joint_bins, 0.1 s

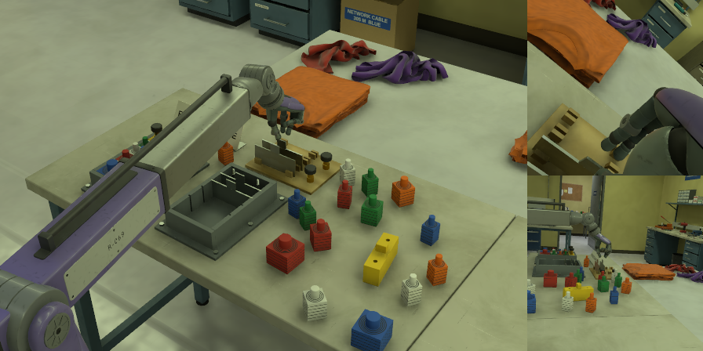R joints -32 91 312 -7 -55 13, 818 478 106, -1 0 -100, 93 37 -1, 16, tips 14 32 122, 23 63 123, 6 63 123, -8 31 78, -18 32 70. Torso joints 652. Base. Camera -2 -914 1115, 39 72 -58, 87 -50 -3

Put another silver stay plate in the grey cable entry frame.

128 128 128 128 128 128 45 128 128 128 128 128 128 128 128 128 128 128 128 128 128 128 128 128 128 128
